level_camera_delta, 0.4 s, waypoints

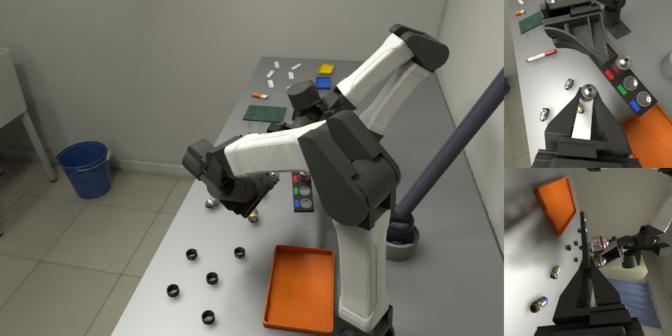R 95 548 746, -44 21 -87, 0 -97 -24, 7. L 26 539 706, 36 66 66, 66 31 -68, 23. Camera 687, -2 59 81, 100 3 0

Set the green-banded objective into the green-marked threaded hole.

R500500500500500500493 L552482459506499472490
